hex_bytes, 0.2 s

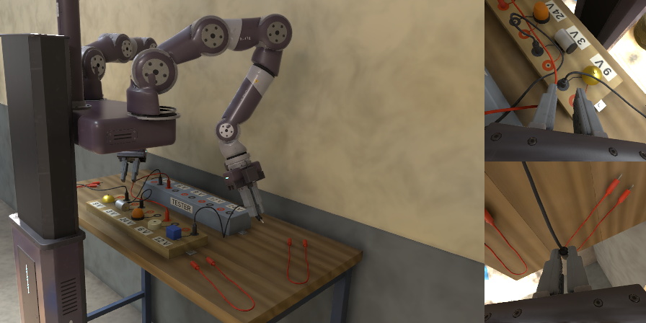R 54 389 1015, 37 90 -21, 80 -20 56, 11. L -383 429 1382, 1 77 -63, -100 1 -1, 26. Base. Camera 1348, 1 25 97, 100 -5 0

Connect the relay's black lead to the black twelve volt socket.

8F088A5E67B4988847FF786186A7438787D094BB7D800800800
